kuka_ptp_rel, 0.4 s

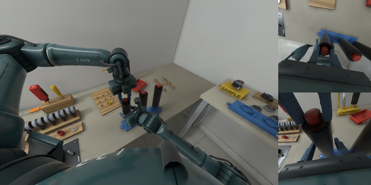R joints 29 8 -66 107 13 -53 20, 394 171 156, 47 73 -51, 84 -54 0, 64. L joints 104 47 -102 117 -82 84 -65, 395 171 253, -1 0 -100, 72 -69 -1, 33. Torso joints 377. Base. Head 15 43. Camera 109 22 599, 70 19 -69, 26 -97 0

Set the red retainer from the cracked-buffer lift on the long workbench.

R: PTP_REL {A1 0.10, A2 -0.15, A3 0.02, A4 -0.33, A5 0.11, A6 0.12, A7 -0.07}
L: PTP_REL {A1 -0.55, A2 -0.01, A3 -0.29, A4 -0.07, A5 -0.60, A6 -0.45, A7 -0.03}
